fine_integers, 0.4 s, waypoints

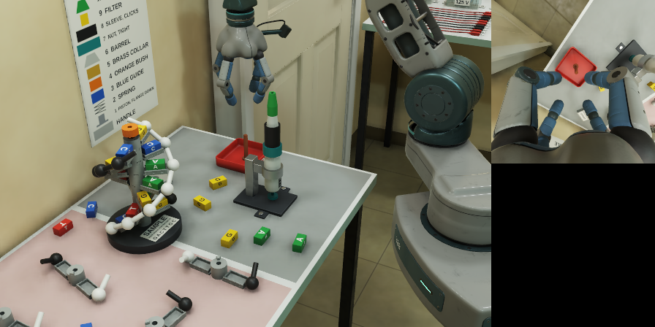R 357 -483 175, 0 0 -100, 73 68 0, 60, tips 0 -40 157, 40 0 157, 0 39 157, -39 0 157. Base. Camera 563 723 727, -14 -84 -52, -98 19 -3
35700,-48281,17493,-12567,-28777,-44,5988,0,-3954,15703,3974,0,15739,0,3934,15738,-3927,0,15746,0,0,0

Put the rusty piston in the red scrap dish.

done
